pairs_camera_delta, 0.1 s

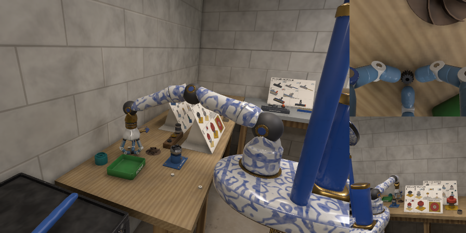R -228 196 1105, -3 95 33, 5 33 -94, 22, tips 0 -19 133, 17 9 132, -16 10 133. Base. Camera 1416, 3 -95 -32

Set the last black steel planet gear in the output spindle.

position x=+0 y=+0 z=+0 grip=-9 thumb thumb_x=+0 thumb_y=+5 thumb_z=+0 index index_x=-4 index_y=-2 index_z=+0 middle middle_x=+4 middle_y=-3 middle_z=+0 | base forward=+0 left=+0 turn_left=+0.0
